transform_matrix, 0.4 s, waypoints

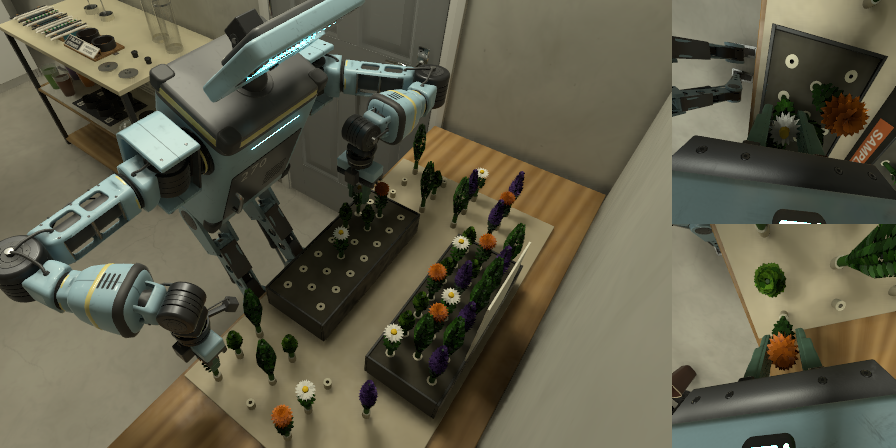R 349 -457 115, -1 0 -100, 100 1 -1, 33. L 340 100 155, 0 1 -100, 100 0 0, 33. Base. Camera 827 -622 1014, -41 52 -75, 79 61 -1
right matrix: -0.008 1.000 -0.007 0.349 1.000 0.008 0.003 -0.457 0.003 -0.007 -1.000 0.115; gripper: 0.033
left matrix: -0.002 1.000 -0.001 0.340 1.000 0.002 0.006 0.100 0.006 -0.001 -1.000 0.155; gripper: 0.033
base: 0.000 0.000 0.000

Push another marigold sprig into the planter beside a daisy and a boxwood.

right matrix: -0.008 1.000 -0.008 0.353 1.000 0.008 0.003 -0.451 0.003 -0.008 -1.000 0.162; gripper: 0.030
left matrix: -0.002 1.000 -0.002 0.340 1.000 0.002 0.007 0.100 0.007 -0.002 -1.000 0.139; gripper: 0.030
